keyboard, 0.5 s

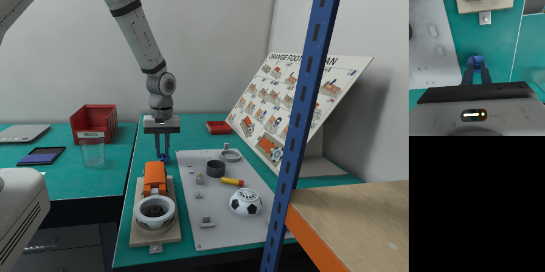R -122 324 680, 0 100 0, -98 0 -20, 16. Base. Camera 359, 2 36 93, 100 -5 0

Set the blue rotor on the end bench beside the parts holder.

> d1 f2 z19
